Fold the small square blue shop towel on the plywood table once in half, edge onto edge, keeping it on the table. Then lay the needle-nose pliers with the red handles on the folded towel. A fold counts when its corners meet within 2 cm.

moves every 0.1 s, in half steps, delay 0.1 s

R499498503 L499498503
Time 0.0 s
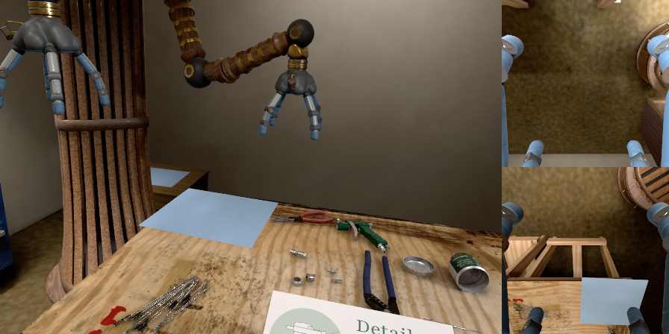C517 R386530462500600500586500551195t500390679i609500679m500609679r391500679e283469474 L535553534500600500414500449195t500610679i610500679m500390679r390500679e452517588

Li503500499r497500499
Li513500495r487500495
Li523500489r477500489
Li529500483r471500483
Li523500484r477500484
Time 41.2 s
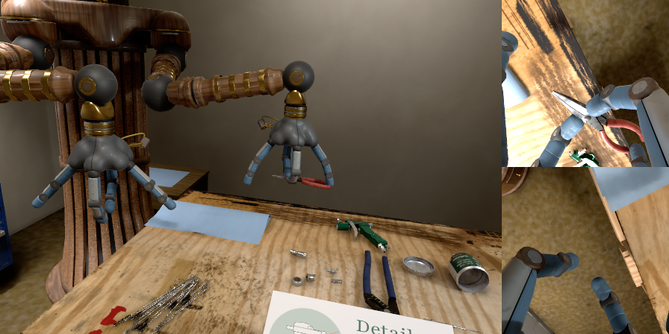C517 R420591439500600500509500400031t500475679i646500657m500525679r354500657e317524458 L525581482500600500497500600012t500515661i615500677m500484661r384500676e427529522

R497532502 L403500433500522500500e443500498
R499522503 L401500437500522500500e446498499
R499514503 L400500440498522501500e448502502
R501512504 L398500444498522501500e451502502
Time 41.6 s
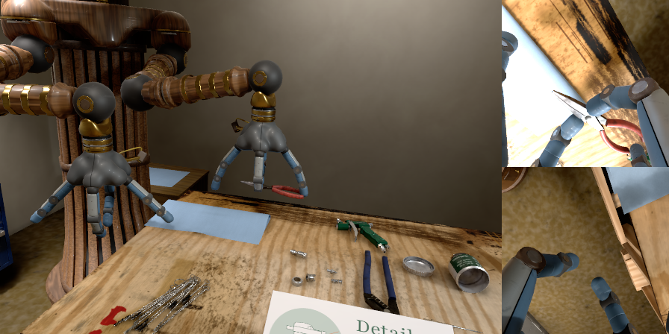C517 R419598438500600500510500401031t500475679i646500657m500525679r354500657e316527459 L503582467501600500514500599012t500515661i615500677m500484661r384500676e413530521

R502510503 L400500447500520500500e453498503
R502508503 L412500454
R499508503 L429500464
R499506503 L449500475
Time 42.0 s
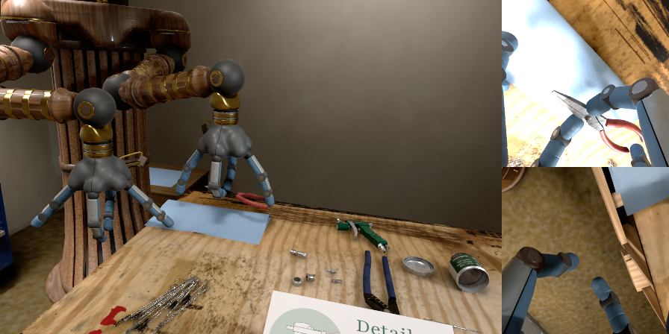C517 R419600438500600500510500401031t500475679i646500657m500525679r354500657e317529459 L482582455501600501525499597012t500515661i615500677m501484661r384500676e402530523

R502502503 L466498482
R502500503 L485498493
hold
L501498504
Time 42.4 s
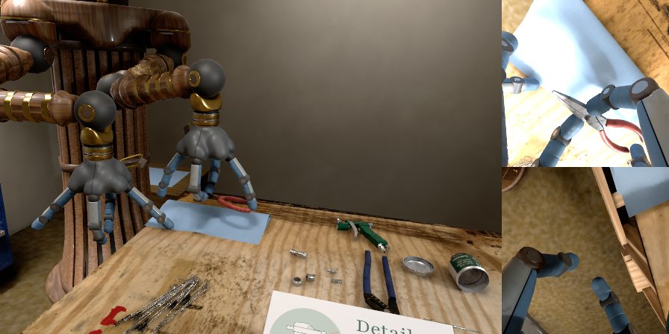C517 R419601438500600500510500401031t500475679i646500657m500525679r354500657e317529459 L476583452501600501524499597012t500515661i615500677m501484661r384500676e401530523

L499498503498500501500
hold
hold
R504498502 L502496503
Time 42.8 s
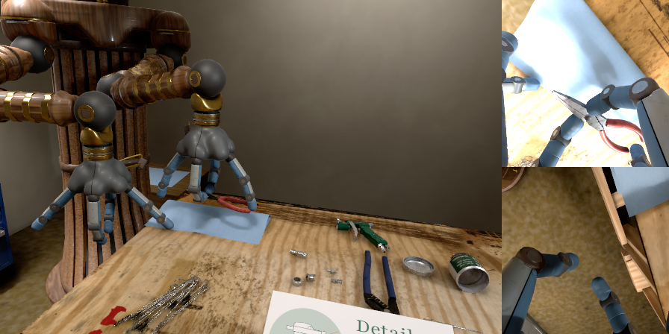C517 R419601438500600500510500401031t500475679i646500657m500525679r354500657e317529459 L476583452500600500524500597012t500515661i615500677m501484661r384500676e400530523

R507498500 L505498504
hold
R503498501
hold
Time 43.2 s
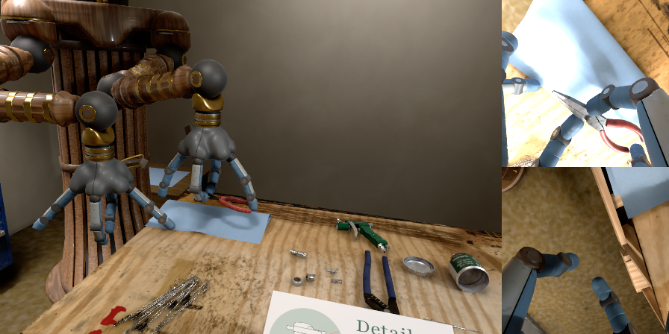C517 R420601438500600500510500401031t500475679i646500657m500525679r354500657e318529459 L477583452500600500524500597012t500515661i615500677m501484661r384500676e401530523

hold
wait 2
R501500504
R500500510
R499500513
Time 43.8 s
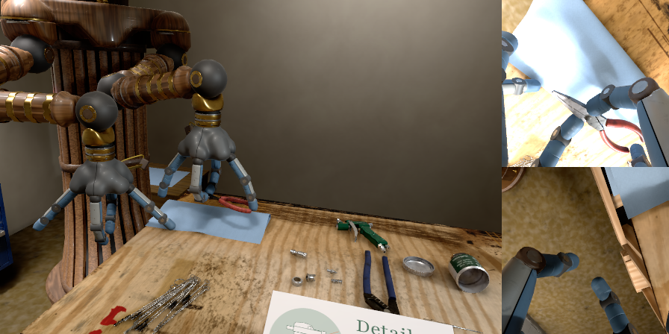C517 R420602439500600500510500401031t500475679i647500657m500525679r354500657e317529459 L476583452500600500524500597012t500515661i615500677m501484661r384500676e401530523

R500498514
R500498514i499500501
R500498514
R500498514e504496499
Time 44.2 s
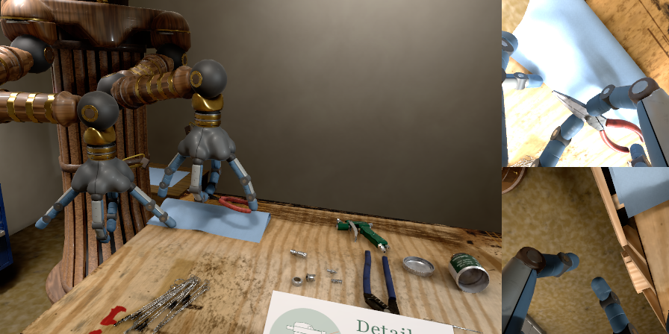C517 R420602441501600500510500401031t500475679i647500657m500525679r354500657e317530459 L476583452500600500524500597012t500515661i615500677m501484661r384500676e401530523

R501498512
R501498509
R500500507i499500501
hold
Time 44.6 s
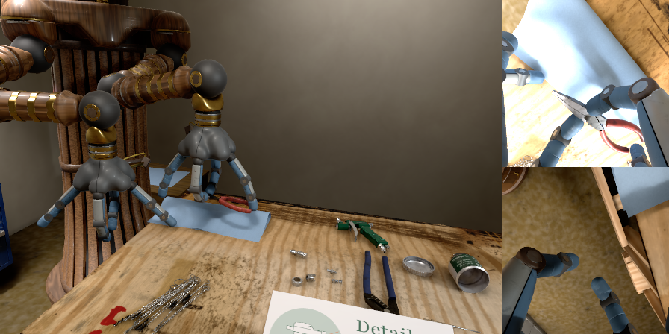C517 R420602443501600500510500401031t500475679i647500657m500525679r354500657e317529459 L476583452500600500524500597012t500515661i615500677m501484661r384500676e401530523

Ri498499501
hold
L502500503502500499500
L503516501508500497500
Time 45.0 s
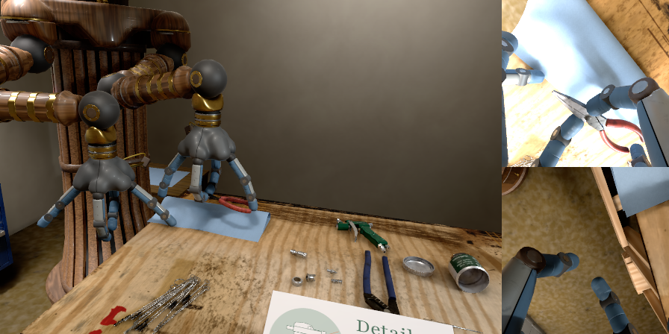C517 R420602443501600500510500401031t500475679i646500657m500525679r354500657e316529459 L477583452500600500524499597012t500515661i615500677m501484661r384500676e401530523

L504534499514500495500
L506542498517502496500e543504495
L506538498515502497500
L504530499508500497500
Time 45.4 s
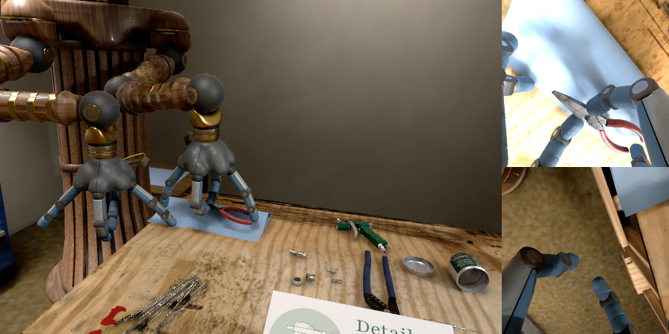C517 R420602443501600500510500401031t500475679i646499657m500525679r354500657e316529459 L478592451503599512525487596012t500515661i615500677m501484661r384500676e408531522

Ri499501501 L501522502
L499512503500500500500
L499506503
L502502503
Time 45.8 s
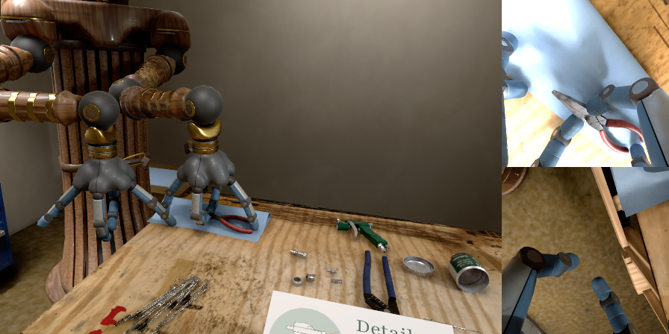C517 R420602443501600500510500401031t500475679i646500657m500525679r354500657e316529459 L478596451503599514525486596012t500515661i615500677m501484661r384500676e409533522

Ri499500502
L499498503
hold
hold
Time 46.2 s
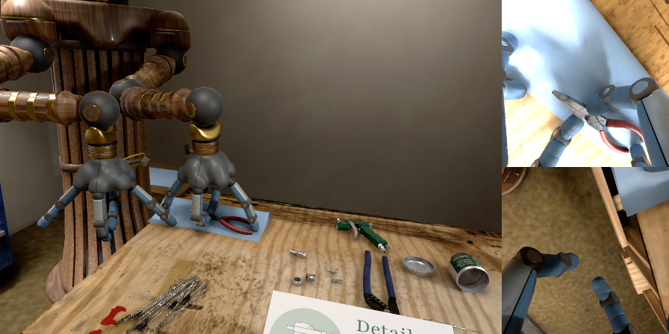C517 R420602443501600500510500401031t500475679i646500657m500525679r354500657e316529459 L478596451503599514525486596012t500515661i615500677m501484661r384500676e409533522

hold
L501500504t500494495m499511493
L501504504t500499500m500501500
L501506502t500501500m500499500
L501506502t500501499
L501508504t500502499m500499499
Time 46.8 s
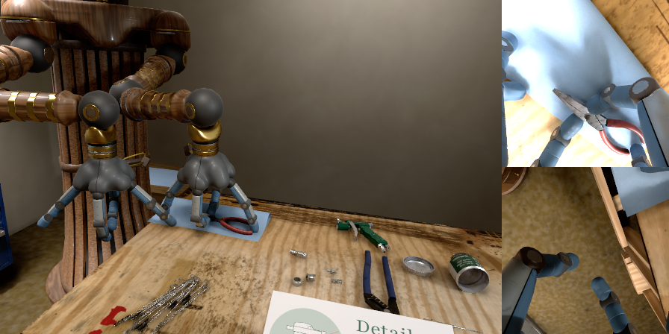C517 R420602443501600500510500401031t500475679i646500658m500525679r354500657e316529459 L478597451503599514525486596015t500517662i616501677m501482662r384500676e409533523

L501510504t500506500i508499496m500495500r491499496
Ri498500501 L501506504t500507501i519499489m500494501r478499488
R501498502 L501498504t500505501i523499486m500494501r475499485
R501494502 L501478504t500503501i523500485m499497501r478500484
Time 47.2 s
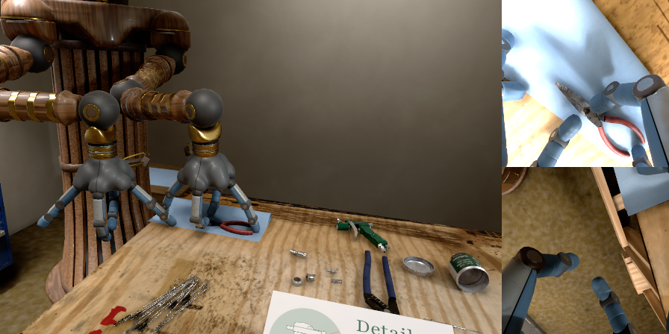C517 R420602443501600500510500401031t500475679i646500657m500525679r354500657e317529459 L478597451504599514525486596025t500523662i628500670m501478662r370500670e409534523

R499484503 L502454503r488500491
R493466505 L508436504m500499501
R488446504i501500500 L517426508m500499501e520458491
R474428501 L528422510e531452488
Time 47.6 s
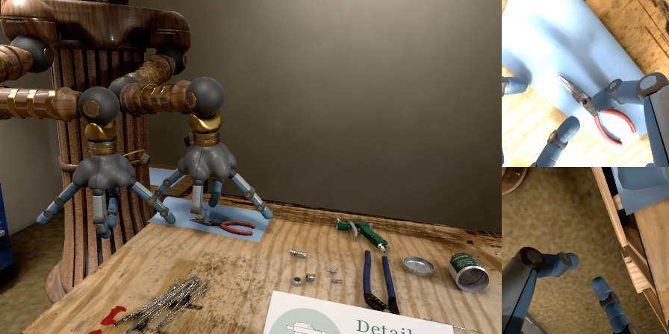C517 R419597443501600500510500401031t500475679i644500658m500525679r354500657e315526459 L479587451504599514525486596029t500525662i645500658m500476662r354500657e410528521

R463414499 L538420513500498500500e539454490
R456412499 L542430515e543462492
R458422500 L537442516e537470497
R473454499 L522468511e528484498
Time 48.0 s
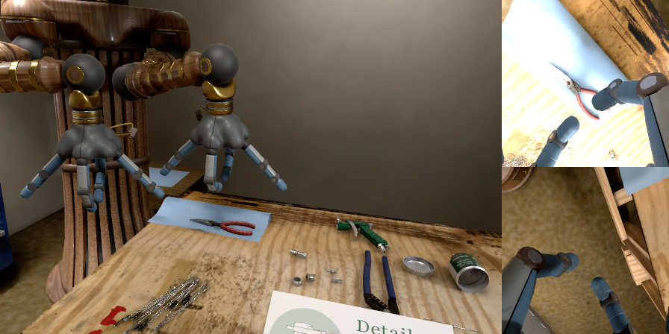C517 R411579442501600500510499401031t500475679i646500658m500525679r354500657e307517458 L487571453504599513524486596029t500525662i645500658m500475663r354500657e415520520

R491484501 L509488506e519494499
Le513494498
Ri500500499
hold
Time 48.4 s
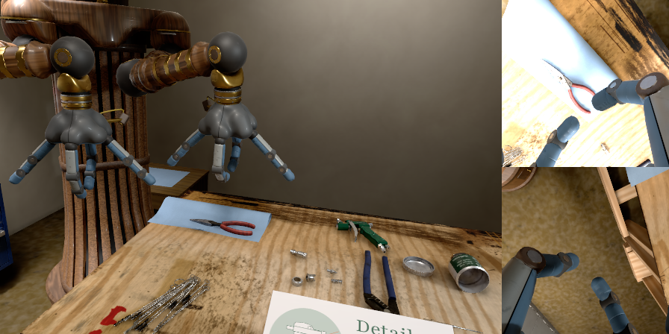C517 R409575442500600500510500401031t500475679i646500658m500525679r354500657e306516458 L489568454503599514524486596029t500525662i645500658m500475663r354500658e416518520

Ri501500499
Ri503500497
Ri503500497
Ri505500496 L499500506
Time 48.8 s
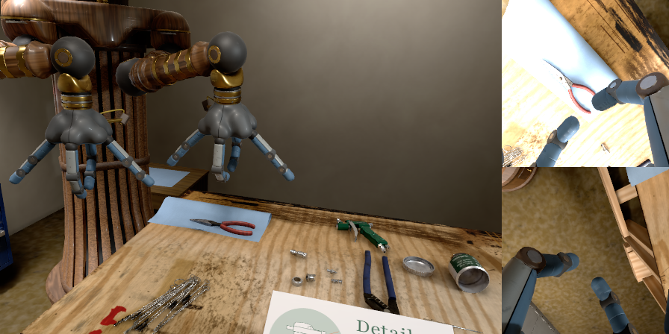C517 R408575442500600500510500401031t500475679i642500661m500525679r354500657e306516458 L489568454504599514524486596029t500525662i645500658m500475663r354500658e416518520

Ri503500497
L499500503
Ri504500496
hold
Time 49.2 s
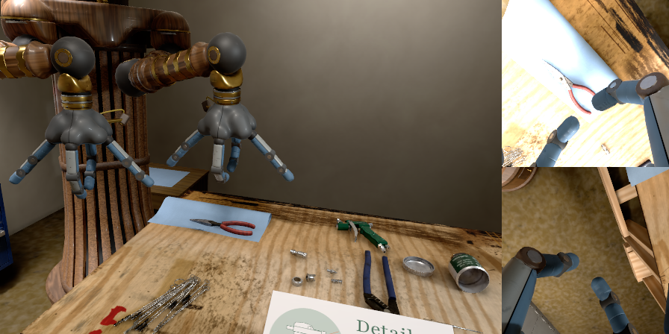C517 R409575442500600500510500401031t500475679i641500662m500525679r354500657e306516458 L489568454504599514524486596029t500525662i645500658m500475663r354500658e416519520

Ri505500496
Ri505500496
hold
Ri501500499
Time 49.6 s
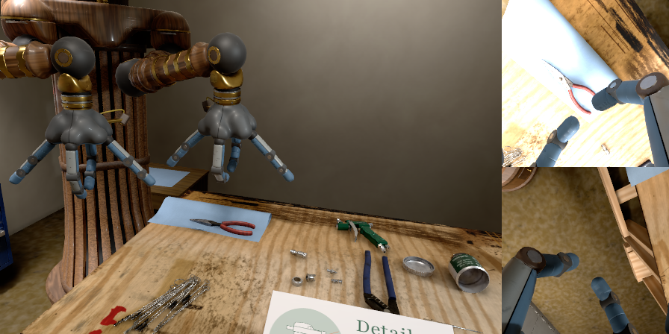C517 R409575442500600500510500401031t500475679i645500658m500525679r354500657e306516458 L489568454504599514524486596029t500525662i645500658m500475663r354500658e416519520

Ri501500499
hold
hold
Ri502500498
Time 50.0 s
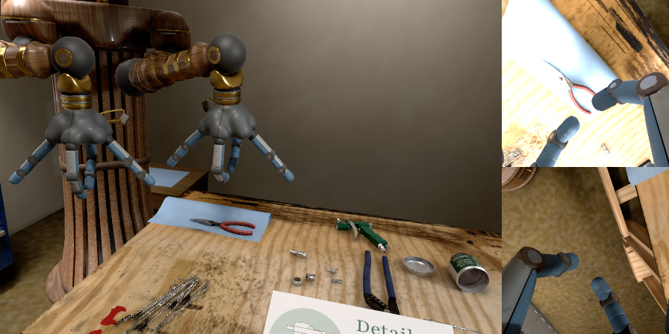C517 R409575442500600500510500401031t500475679i644500659m500525679r354500657e306516458 L489568454504599514524486596029t500525662i645500658m500475663r354500658e416519520

hold
hold
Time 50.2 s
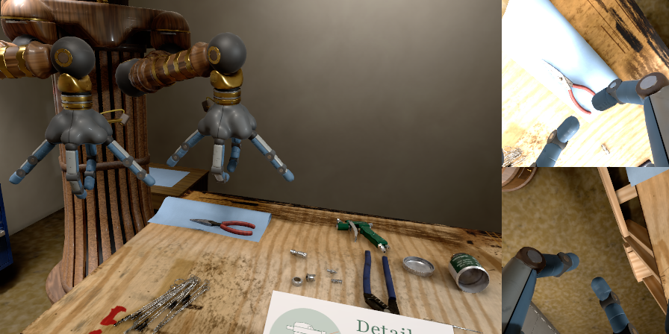C517 R409575442500600500510500401031t500475679i644500659m500525679r354500657e306516458 L489568454504599514524486596029t500525662i645500658m500475663r354500658e416519520

hold
hold
Ri503500497
done
